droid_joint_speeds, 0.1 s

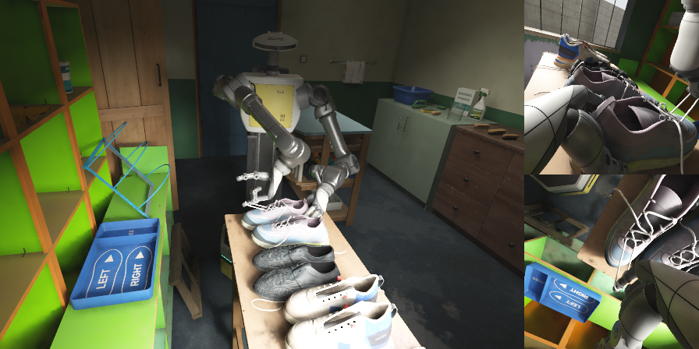R joints 103 12 -124 45 -77 88 132, 691 -129 367, 10 -97 -21, 5 21 -98, 60, tips 10 0 134, 16 104 135, 7 47 80, -11 43 71. L joints 20 28 -30 108 35 -47 64, 647 79 236, 6 -77 -63, -100 -7 -2, 66, tips 11 -7 134, 28 -89 135, 9 -90 135, -10 -93 131. Torso joints 685. Base. Camera 1611 -123 869, -90 6 -43, 4 100 5

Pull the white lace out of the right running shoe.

[0.00, 0.00, 0.00, 0.00, 0.00, 0.00, 0.00, 0.46, 0.000, 0.000, 0.000, 0.000, 0.000, 0.000, 0.000, 0.000, 0.000, 0.000, 0.000, 0.000, 0.00, 0.00, 0.00, 0.00, 0.00, 0.00, 0.00, 0.51, 0.000, 0.000, 0.000, 0.000, 0.000, 0.000, 0.000, 0.000, 0.000, 0.000, 0.000, 0.000, 0.000, 0.000, 0.000, 0.00]
